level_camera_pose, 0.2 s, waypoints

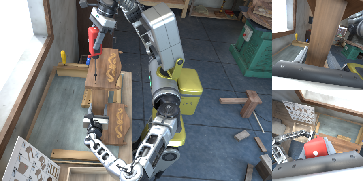R -109 509 822, -31 93 -19, -51 1 86, 42. L -90 869 825, 0 0 100, 100 0 0, 60. Base. Camera 1166, 7 67 74, 99 -11 0
R473627456469593481449501586042 L478717456500500600600500500060 B500500500

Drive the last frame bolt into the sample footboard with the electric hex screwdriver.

R473627456469593481450501586032 L478717456500500600600500500049 B501500500
